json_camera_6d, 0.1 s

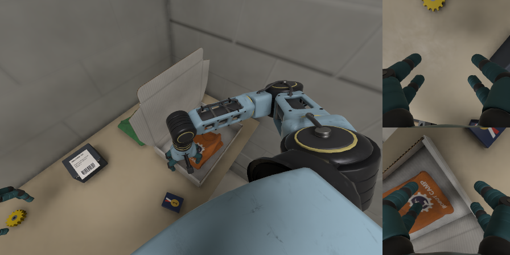R -27 127 572, 0 58 82, -95 25 -18, 79, tips 18 -47 131, 19 47 131, -19 47 131, -19 -47 131. L -548 260 454, 0 58 81, 24 -79 57, 70, tips 18 44 131, 19 -43 131, -19 -43 131, -19 43 131. Base. Head -34 54. Camera 670, 0 -58 -81
{"right": {"position": [-0.027, 0.127, 0.572], "rotation": [0.303, 0.778, -0.550, -0.953, 0.247, -0.176], "gripper": 0.079, "thumb": [0.018, -0.047, 0.131], "index": [0.019, 0.047, 0.131], "middle": [-0.019, 0.047, 0.131], "ring": [-0.019, -0.047, 0.131]}, "left": {"position": [-0.548, 0.260, 0.454], "rotation": [-0.971, -0.193, 0.139, 0.238, -0.790, 0.565], "gripper": 0.070, "thumb": [0.018, 0.044, 0.131], "index": [0.019, -0.043, 0.131], "middle": [-0.019, -0.043, 0.131], "ring": [-0.019, 0.043, 0.131]}, "base": [0.000, 0.000, 0.000], "head": [-0.599, 0.949]}

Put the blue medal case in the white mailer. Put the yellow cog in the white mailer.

{"right": {"position": [-0.039, 0.151, 0.556], "rotation": [0.163, 0.803, -0.574, -0.987, 0.133, -0.095], "gripper": 0.082, "thumb": [0.018, -0.049, 0.131], "index": [0.019, 0.049, 0.131], "middle": [-0.019, 0.049, 0.131], "ring": [-0.019, -0.049, 0.131]}, "left": {"position": [-0.573, 0.266, 0.459], "rotation": [-1.000, -0.002, 0.005, 0.005, -0.813, 0.582], "gripper": 0.071, "thumb": [0.018, 0.044, 0.131], "index": [0.019, -0.044, 0.131], "middle": [-0.019, -0.044, 0.131], "ring": [-0.019, 0.044, 0.131]}, "base": [0.000, 0.000, 0.000], "head": [-0.599, 0.949]}
